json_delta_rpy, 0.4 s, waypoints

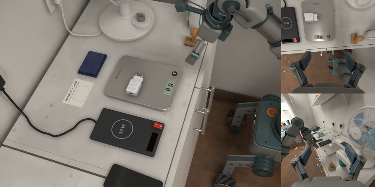R 431 -101 1138, 44 89 -7, 88 -45 -12, 96. L 430 178 990, 32 -4 -95, -14 -99 -1, 96. Camera 342 786 1684, 23 -51 -83, -95 -31 -8

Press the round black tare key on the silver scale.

{"done": true}
